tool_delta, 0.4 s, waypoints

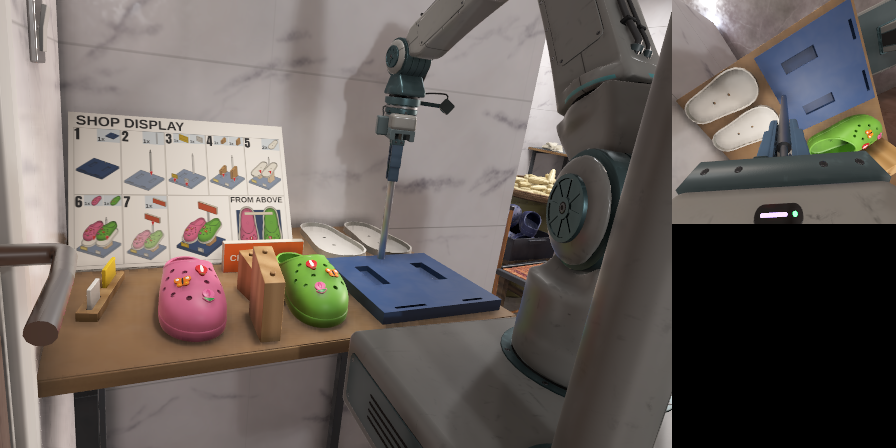R 132 152 959, 0 100 0, 2 0 -100, 16. Camera 1159, 3 27 96, 99 -11 0

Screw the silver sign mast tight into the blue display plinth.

R501501499500500535494
